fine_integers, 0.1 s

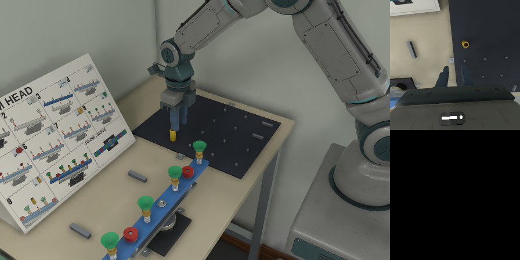R 568 33 106, -1 1 -100, -1 -100 -1, 30. Base. Camera 97 761 738, 40 -69 -60, -86 -51 2
56785,3289,10607,-31362,98,214,2971,0,0,0

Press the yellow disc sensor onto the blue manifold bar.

59981,658,7595,-31363,109,114,2971,1,14,2
